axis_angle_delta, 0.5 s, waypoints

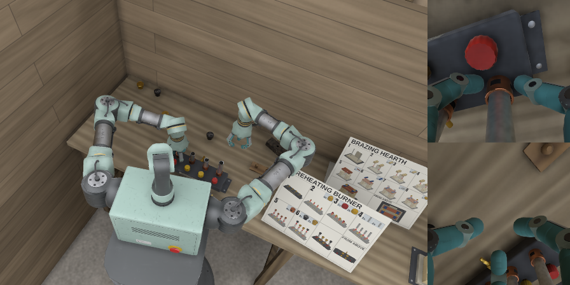R 515 -221 990, -1 0 -100, -100 1 1, 36, tips 0 -26 146, 23 13 146, -23 13 147. L 445 42 909, 9 -5 -99, 6 100 -4, 37, tips 0 26 146, 23 -13 146, -23 -14 146. Base. Camera -409 -138 2232, 59 2 -81, 17 -98 10

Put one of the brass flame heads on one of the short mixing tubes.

right position: 0.0 0.0 0.0; gripper: 3.6; thumb: 0.0 0.0 0.0; index: 0.0 0.0 0.0; middle: 0.0 0.0 0.0
left position: 0.1 0.1 8.9; rotation: -0.51 -0.84 -0.21 0.1; gripper: 4.4; thumb: 0.0 0.5 0.0; index: 0.4 -0.3 0.0; middle: -0.3 -0.2 0.0
base: 0.0 0.0 0.0
